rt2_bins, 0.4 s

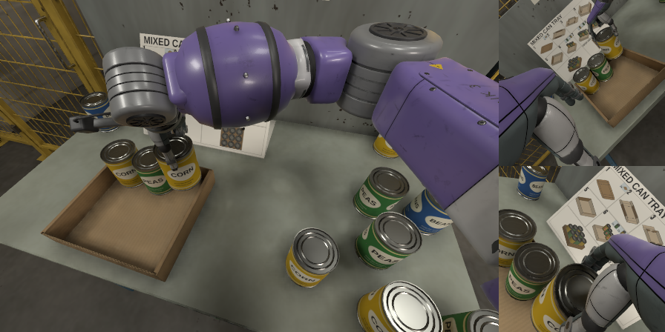R 496 59 1022, 0 0 -100, 100 -2 0, 74, tips 16 3 125, 24 93 126, 6 93 125, -10 43 56. L 333 440 1158, 0 0 -100, -71 70 0, 96, tips 15 10 124, 24 -104 125, 6 -105 126, -10 -40 66. Base. Head -14 50. Camera 144 -19 1351, 62 -16 -77, -24 -97 0

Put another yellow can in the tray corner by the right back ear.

0 131 128 96 128 128 128 97 128 128 128 128 128 128 128 128 128 128 128 128 128 128 128 128 128 128 0 128 128 128 128 128 128 128 128 128 128 128 128 128 128 128 128 128
